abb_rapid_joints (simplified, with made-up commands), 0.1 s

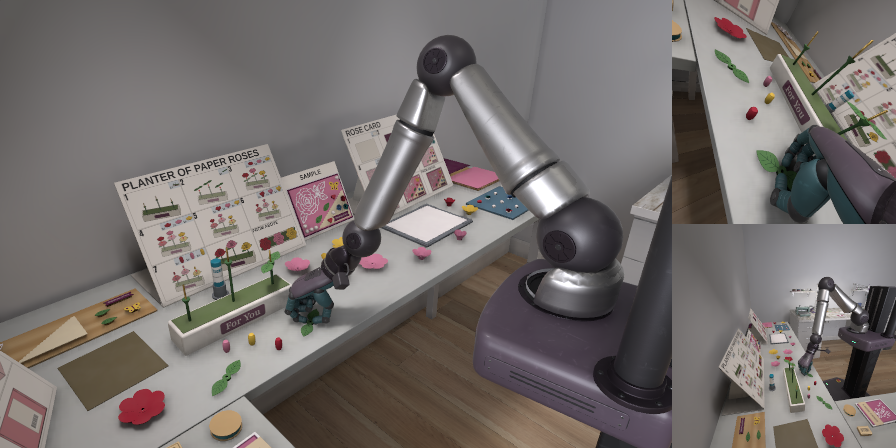R joints 14 52 23 113 -8 -15 -26, 521 104 -1, -1 0 -100, 87 49 -1, 5, tips 18 30 107, 18 56 109, 6 43 68, -9 40 60, -21 40 54. Torso joints 654. Base. Camera -45 720 645, 56 -71 -44, -79 -61 -2
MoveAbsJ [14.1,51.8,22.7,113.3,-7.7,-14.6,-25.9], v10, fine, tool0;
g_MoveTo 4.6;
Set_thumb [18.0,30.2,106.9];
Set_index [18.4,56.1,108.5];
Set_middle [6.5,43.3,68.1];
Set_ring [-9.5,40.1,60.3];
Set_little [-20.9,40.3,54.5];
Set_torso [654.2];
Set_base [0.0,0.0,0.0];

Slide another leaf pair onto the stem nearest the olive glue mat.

MoveAbsJ [14.2,51.0,22.9,113.5,-7.6,-14.1,-25.8], v40, fine, tool0;
g_MoveTo 0.0;
Set_thumb [17.6,31.7,105.7];
Set_index [18.9,50.9,105.5];
Set_middle [6.5,43.3,66.4];
Set_ring [-9.5,40.9,59.1];
Set_little [-20.9,41.0,53.3];
